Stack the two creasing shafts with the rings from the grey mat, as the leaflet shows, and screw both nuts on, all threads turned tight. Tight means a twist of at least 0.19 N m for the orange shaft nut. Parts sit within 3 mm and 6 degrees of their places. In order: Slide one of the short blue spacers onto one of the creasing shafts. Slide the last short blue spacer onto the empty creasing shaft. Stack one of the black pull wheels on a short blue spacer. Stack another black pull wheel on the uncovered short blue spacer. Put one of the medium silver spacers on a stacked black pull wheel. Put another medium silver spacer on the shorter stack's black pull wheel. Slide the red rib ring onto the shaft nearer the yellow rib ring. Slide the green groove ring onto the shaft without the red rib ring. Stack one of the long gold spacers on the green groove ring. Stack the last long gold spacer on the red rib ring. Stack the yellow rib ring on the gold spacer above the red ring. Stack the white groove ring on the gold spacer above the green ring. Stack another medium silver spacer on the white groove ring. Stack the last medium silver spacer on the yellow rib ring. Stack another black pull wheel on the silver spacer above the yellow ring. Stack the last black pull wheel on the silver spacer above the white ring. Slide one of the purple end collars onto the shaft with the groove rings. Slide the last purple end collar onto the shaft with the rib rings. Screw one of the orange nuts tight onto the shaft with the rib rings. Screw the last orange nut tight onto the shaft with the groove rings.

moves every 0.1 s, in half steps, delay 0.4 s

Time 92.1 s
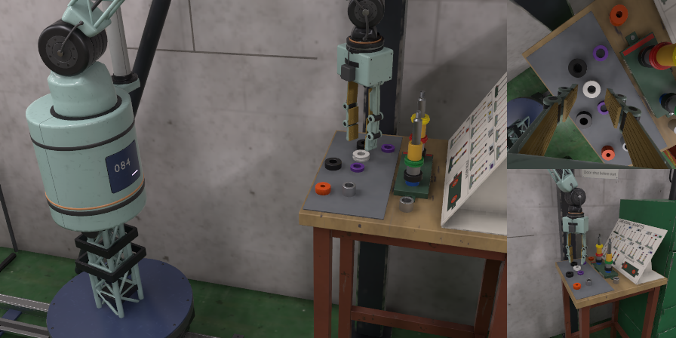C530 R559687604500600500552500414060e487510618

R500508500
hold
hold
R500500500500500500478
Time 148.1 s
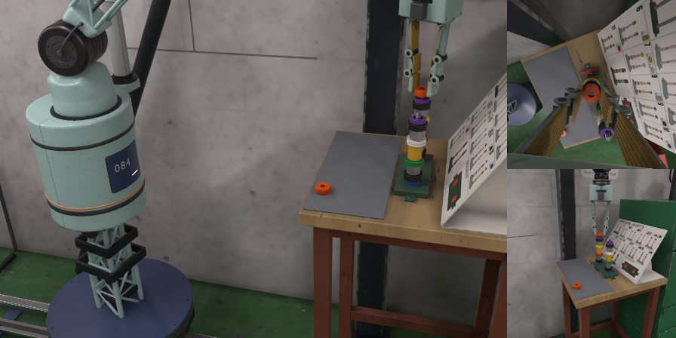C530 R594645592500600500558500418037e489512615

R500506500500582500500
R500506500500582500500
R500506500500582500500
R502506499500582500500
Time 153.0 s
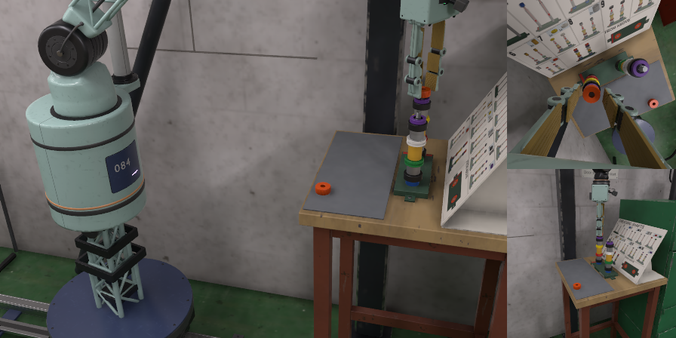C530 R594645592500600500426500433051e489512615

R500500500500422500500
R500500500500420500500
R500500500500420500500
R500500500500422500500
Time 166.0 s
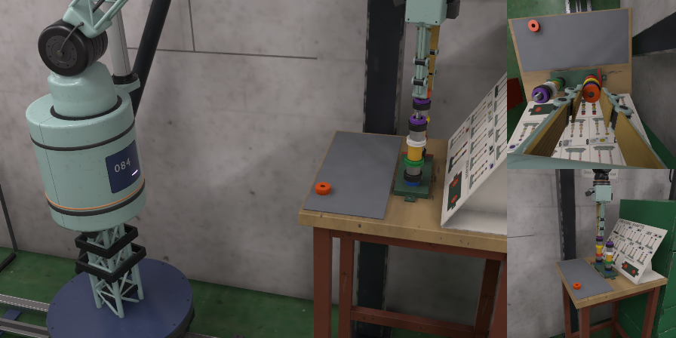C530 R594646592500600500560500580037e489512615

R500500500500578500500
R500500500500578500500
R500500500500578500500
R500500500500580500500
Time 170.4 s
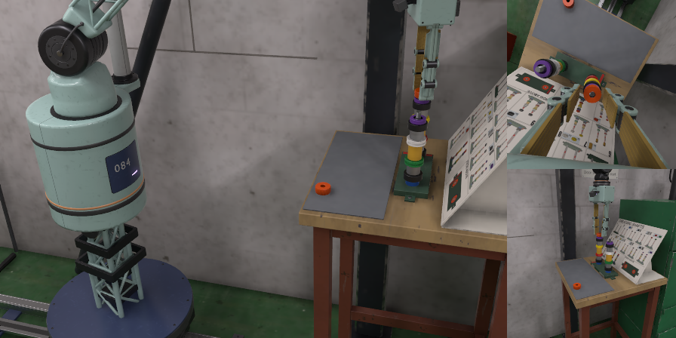C530 R594646592500600500501500600051e489512615

R500498500500420500500
R500500500500420500500
R500502500500422500500
R500500500500422500500
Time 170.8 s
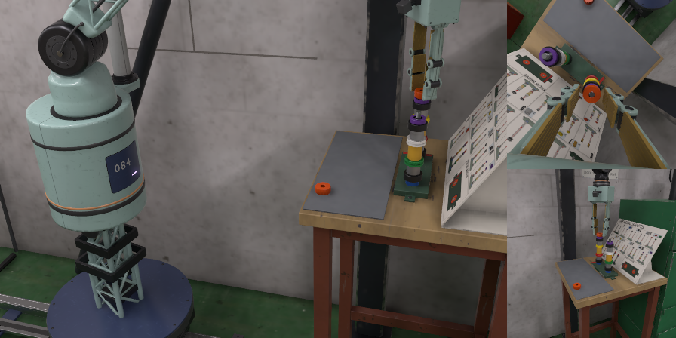C530 R594646592500600500462500592051e489512615

R500500500500422500500
R500500500500420500500
R500500500500420500500
R500500500500422500500
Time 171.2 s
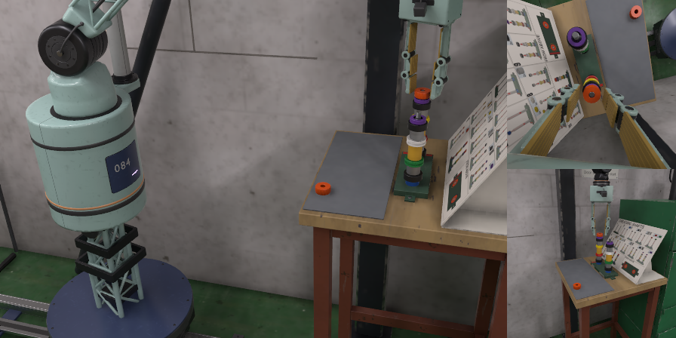C530 R594646592500600500416500554051e489512615

R498500501500422500500
R498500501501422502500
R500500500501422502500
R502500499500422500500
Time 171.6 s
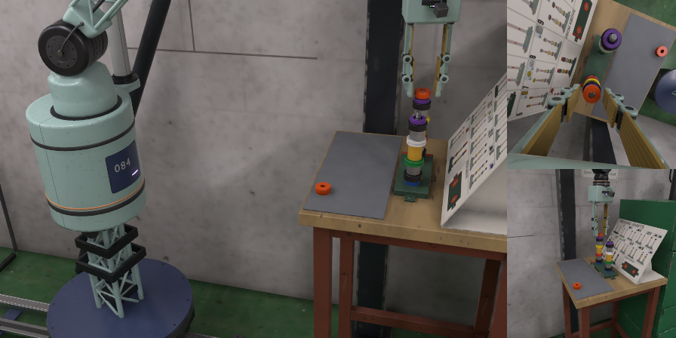C530 R594646592500600500400500504051e489512615

R500500500500420500500
R500500500500420500500
R500500500500422500500
R500500500500422500500
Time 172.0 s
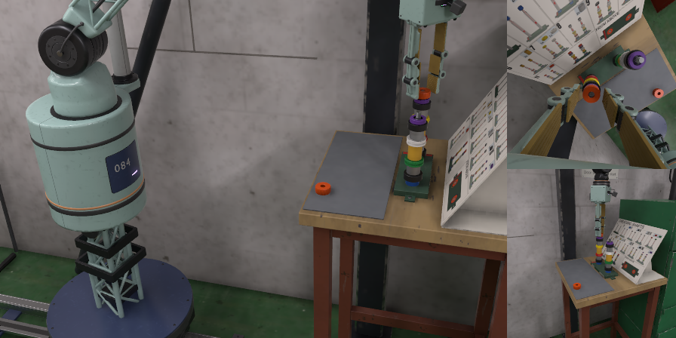C530 R594646592500600500420500440051e489512615

R500500500500422500500
R500500500500422500500
R500500500500420500500
R500500500500420500500
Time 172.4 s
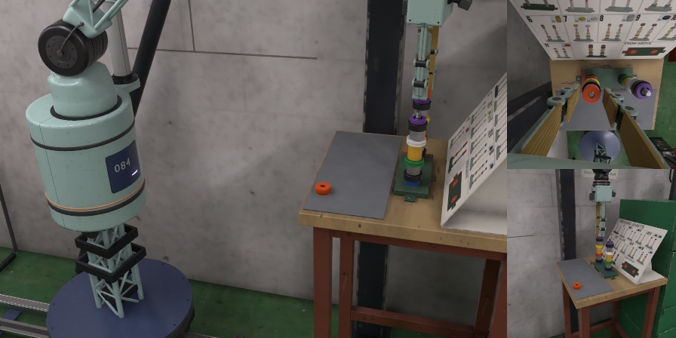C530 R594646592500600500461500408051e489512615

R500500500500422500500
R500500500500422500500
R500500500500422500500
R500500500500422500500
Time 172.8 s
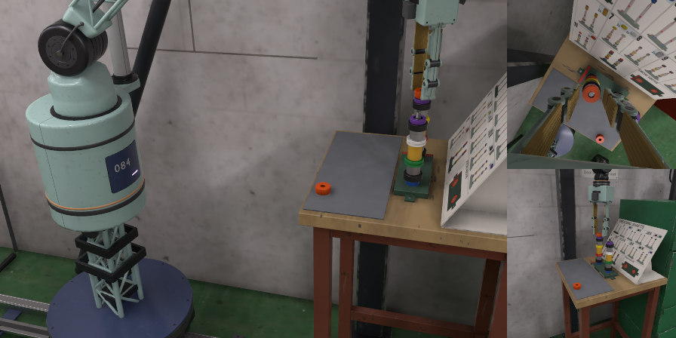C530 R594646592500600500528500404051e489512615

R500500500500420500500
R500500500500420500500
R500500500500422500500
R500500500500422500500
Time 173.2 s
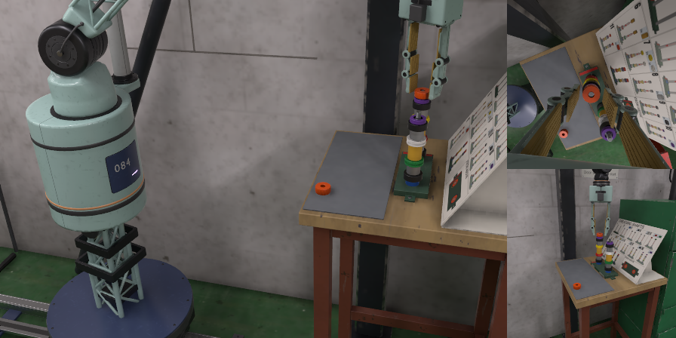C530 R594646592500600500578500437051e489512615

R500500500500422500500
R500500500500422500500
R500500500500422500500
R500500500500420500500
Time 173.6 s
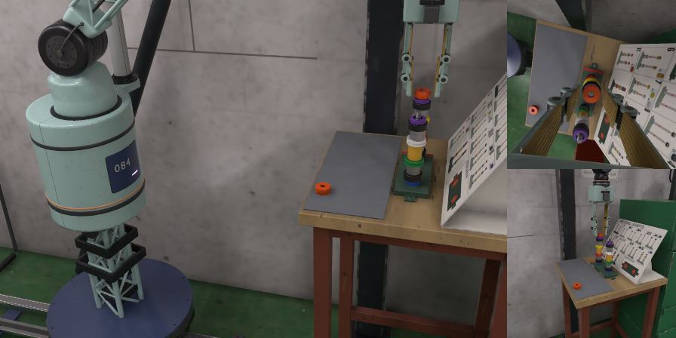C530 R594646592500600500600500493051e489512615

R500500500500420500500
R500500500500422500500
R500500500500428500500
R500500500500456500500
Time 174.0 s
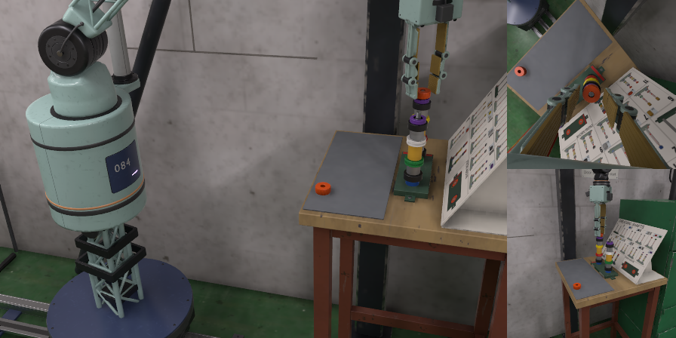C530 R594646592500600500586500551051e489512615

R500500500500484500500
hold
R500500500500502500478
hold
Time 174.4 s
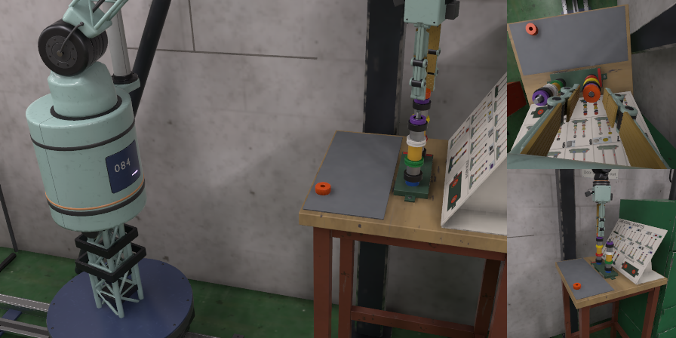C530 R594646592500600500551500586051e489512615

hold
hold
hold
hold
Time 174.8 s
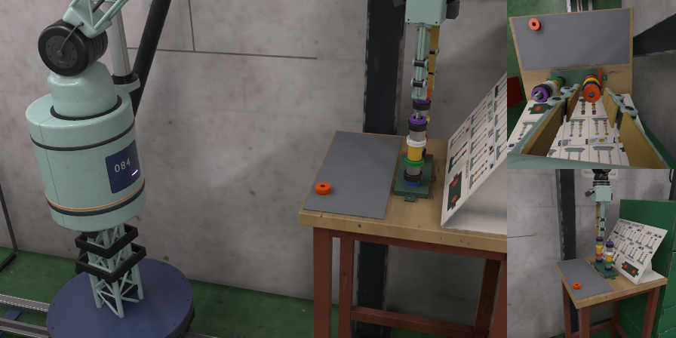C530 R594646592500600500551500586050e489512615

R499500498500506500491
R499500498500534500500
R499500498500564500500
R500500500500576500500
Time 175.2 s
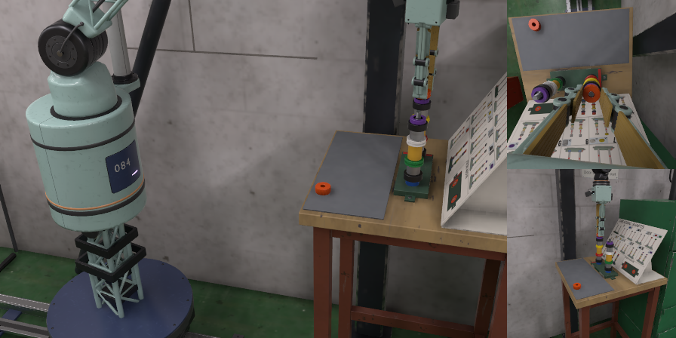C530 R594646592500600500551500586037e489512615

R500500500500578500500
R500500500500580500500
R500500500500580500500
R500500500500580500500
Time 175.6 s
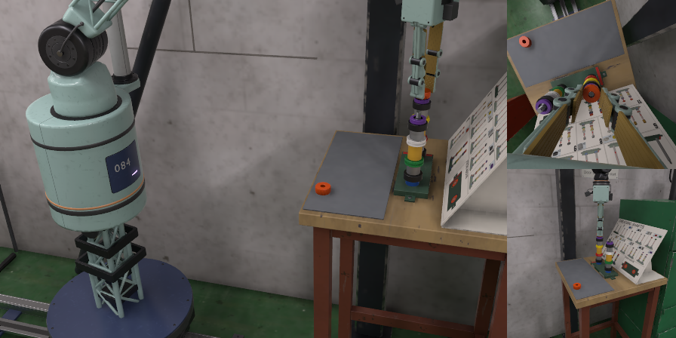C530 R594646592500600500576500565037e489512615

R500500500500578500500
R500500500500578500500
R500500500500578500500
R500500500500580500500
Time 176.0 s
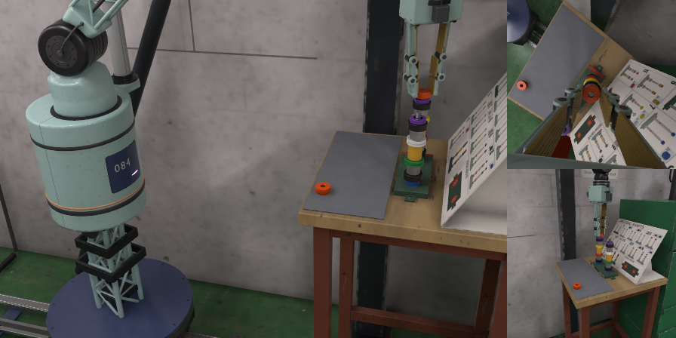C530 R594646592500600500600500503037e489512615

R500500500500580500500
R500500500500578500500
R500500500500578500500
R500500500500580500500
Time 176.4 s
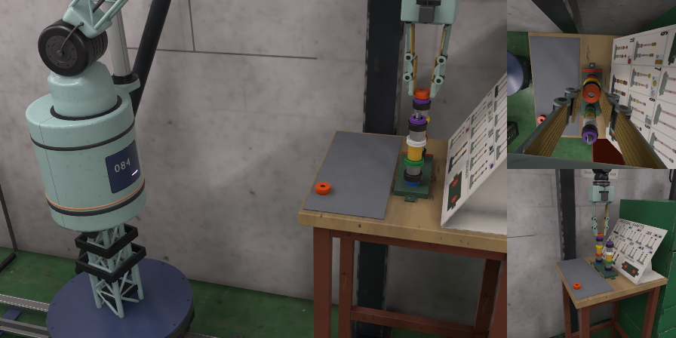C530 R594646592500600500588500452037e489512615

R500500500500580500500
R500500500500578500500
R500500500500578500500
R502500499500580500500
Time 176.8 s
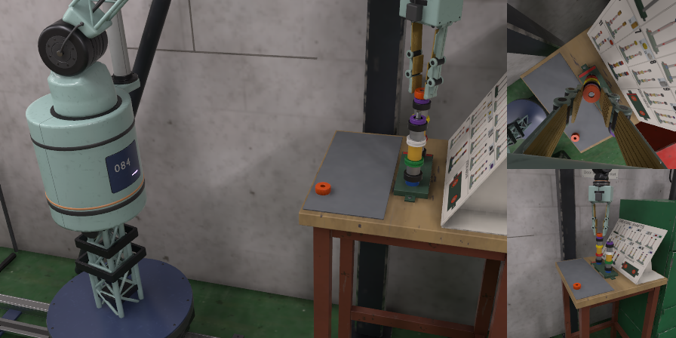C530 R593646592500600500538500407037e489512615

R502500499500580500500
R502500499500578500500
R502500499500578500500
R502500499500580500500
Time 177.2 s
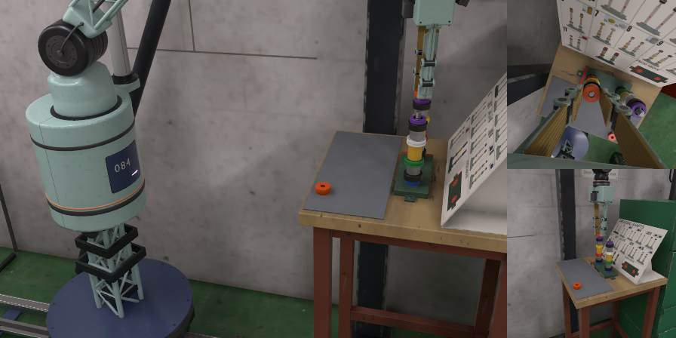C530 R593646592500600500486500401037e489512615

R502500499500580500500
R502500499498580501500
R502500499498578501500
R502500499500578500500
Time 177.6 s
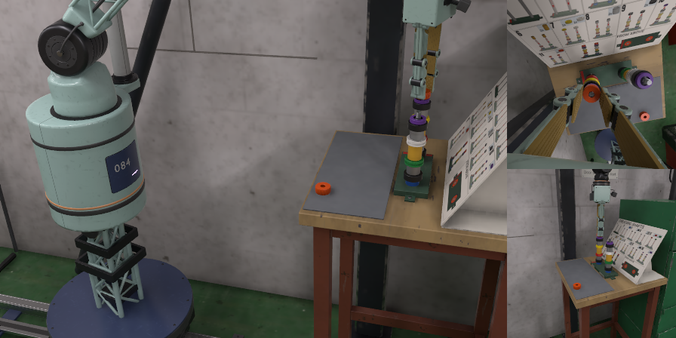C530 R593646592500600501427500432037e489512615

R502500499500578500500
R502500499500580500500
R502500499500580500500
R501500497500578500500
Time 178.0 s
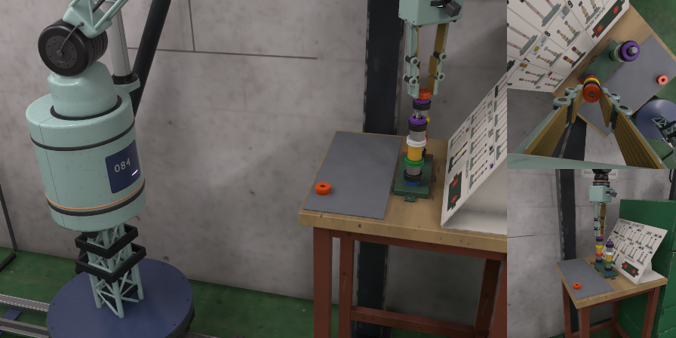C530 R594646592500600500401500486037e489512615

R501500497498578501500
R502500499498580501500
R502500499500580500500
R499500498502578499500
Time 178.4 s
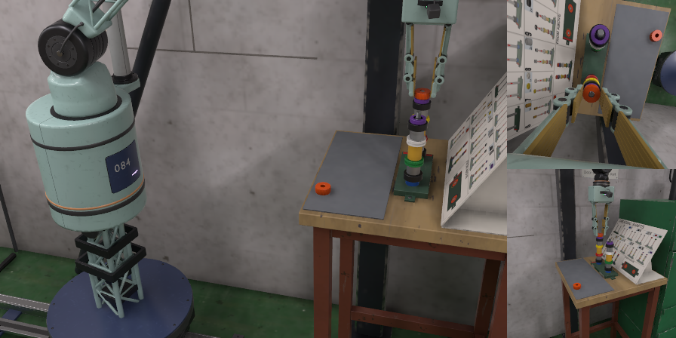C530 R594646592500600500408500538037e489512615

R499500498500578500500
R501500497500580500500
R499500498500574500500
R499500498500544500500
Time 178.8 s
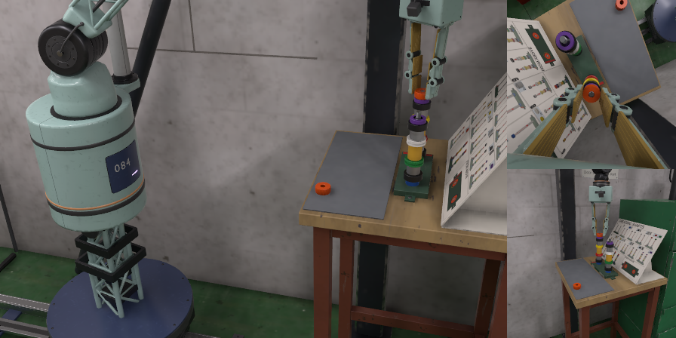C530 R594646592500600500452500588037e489512615

R500500500500514500500
hold
R499500498500500500500
R499500498500500500514
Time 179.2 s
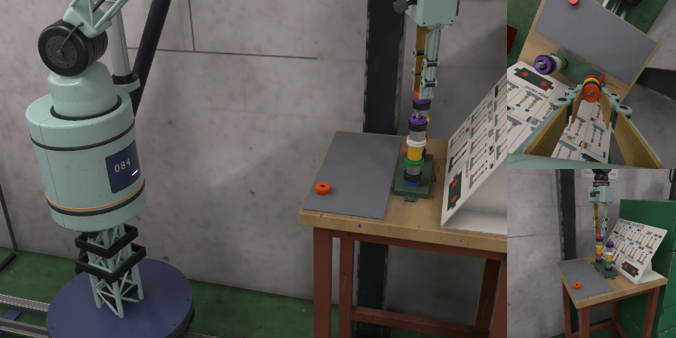C530 R594647592500600500500500600037e489512615

hold
hold
hold
R500500500500494500500
R500500500500466500500
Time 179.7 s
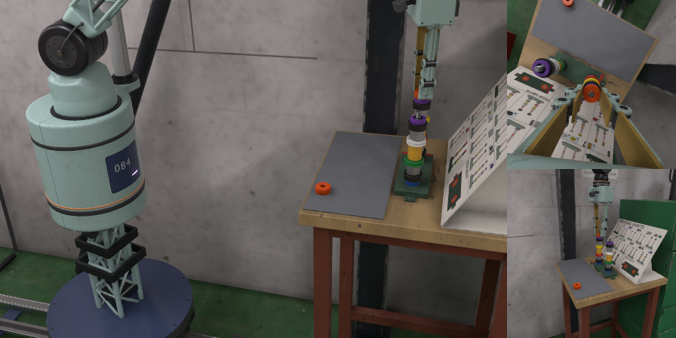C530 R594647592500600500501500600037e489512615

R501500502500438500500
R501500502500424500500
R500500500500422500500
R500500500500422500500
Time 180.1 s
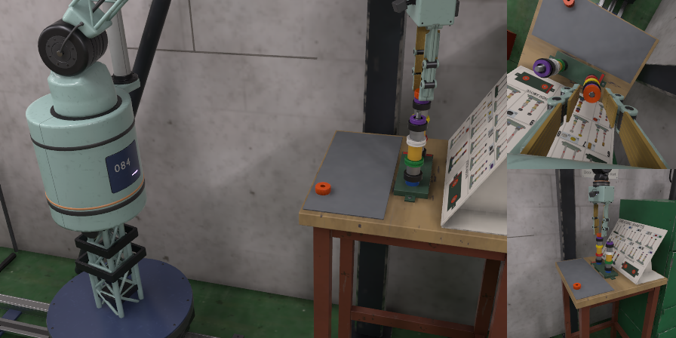C530 R594646592500600500499500600051e489512615

R500500500500422500500
R500500500500422500500
R500500500500422500500
R500500500500422500500
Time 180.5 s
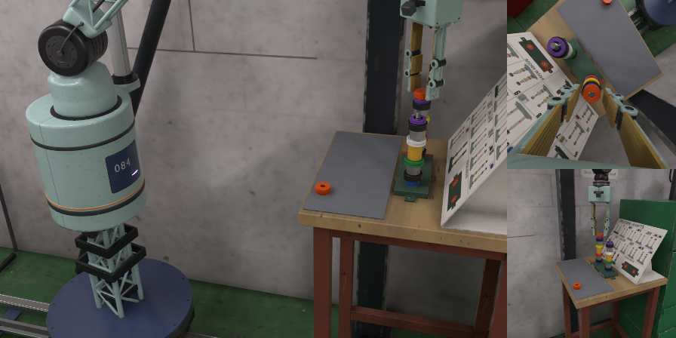C530 R594646592500600500442500582051e489512615

R500500500500422500500
R500500500500422500500
R500500500500422500500
R500500500500424500500
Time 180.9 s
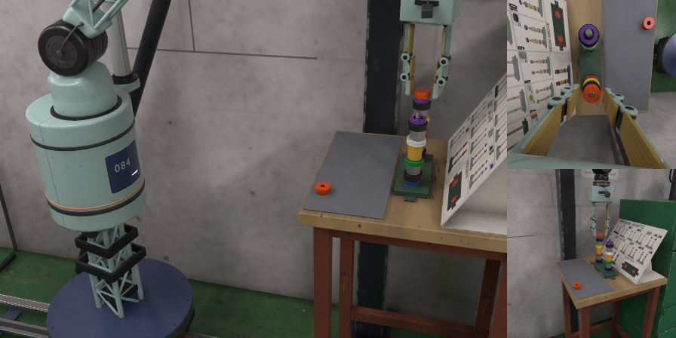C530 R594646592500600500406500535051e489512615

R500500500500422500500
R500500500500422500500
R500500500500422500500
R500500500500422500500
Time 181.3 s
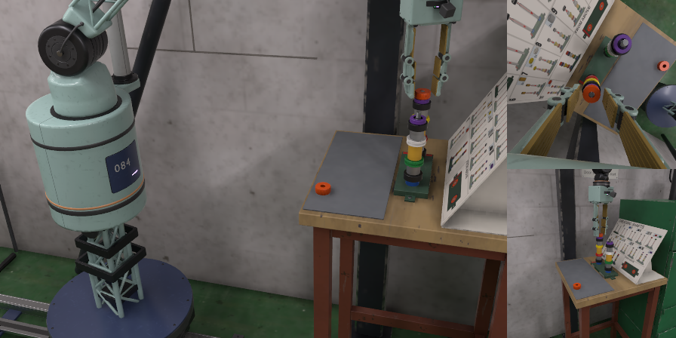C530 R594646592500600500401500483051e489512615

R500500500500422500500
R500500500500424500500
R500500500500424500500
R500500500500422500500
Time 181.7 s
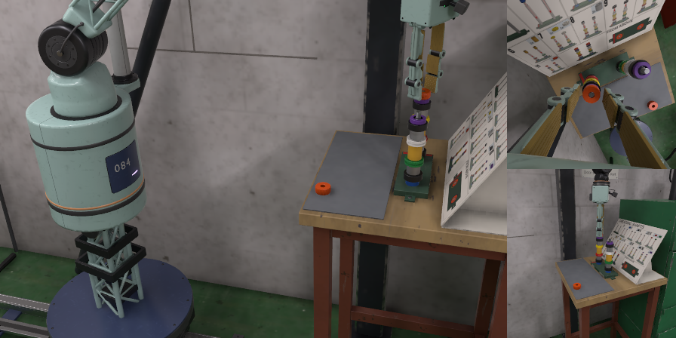C530 R594646592500600500428500431051e489512615

R500500500500422500500
R500500500500422500500
R500500500500422500500
R500500500500422500500
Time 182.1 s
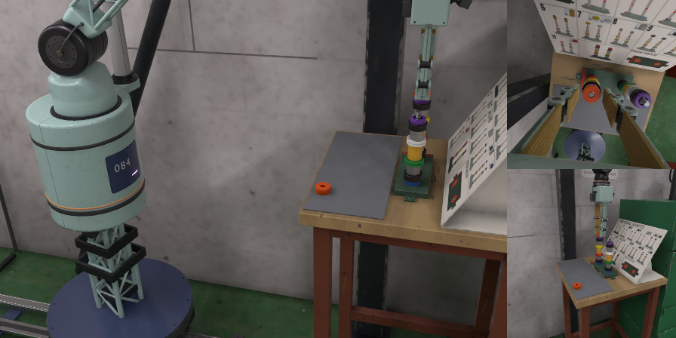C530 R594646592500600500487500401051e489512615

R500500500500422500500
R500500500500422500500
R500500500500428500500
R500500500500456500500
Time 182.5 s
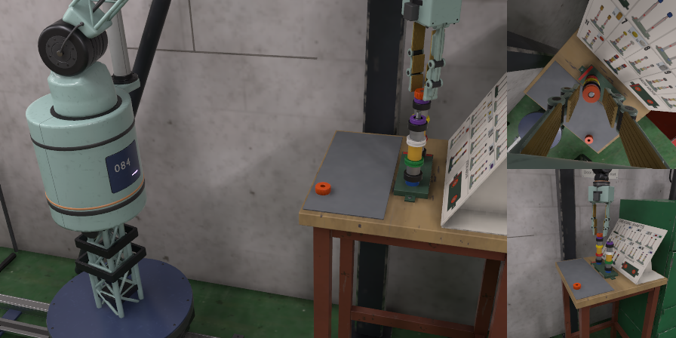C530 R594647592500600500545500411051e489513615

hold
hold
R500500500500502500478
hold
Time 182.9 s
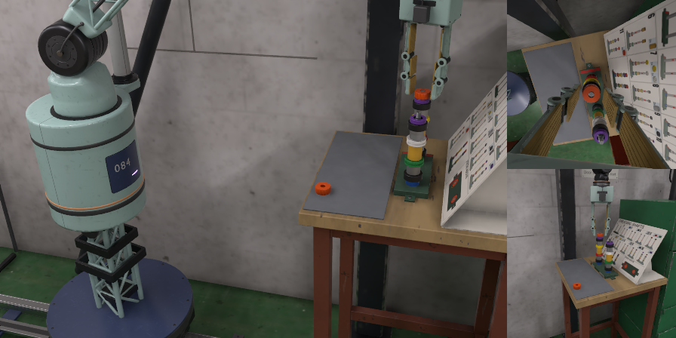C530 R594647592499600500585500448051e489513615

hold
hold
hold
hold
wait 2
